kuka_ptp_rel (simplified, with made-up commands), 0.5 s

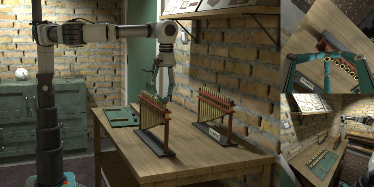R joints 96 77 -92 80 91 -93 -100, 506 -652 1043, 0 1 -100, -23 97 1, 8, tips 0 -11 199, 9 5 199, -9 5 199. Torso joints 416. Base. Camera 66 -1854 1333, 26 94 -20, 96 -26 1

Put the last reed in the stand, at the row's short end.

PTP_REL {A1 -1.76, A2 0.14, A3 -0.15, A4 0.23, A5 -0.09, A6 1.92, A7 0.08}
GRIP(9.4)
SET_thumb({thumb_x 0.0, thumb_y -9.0, thumb_z 2.4})
SET_index({index_x 12.6, index_y 6.8, index_z 4.3})
SET_middle({middle_x -11.9, middle_y 6.5, middle_z 4.4})
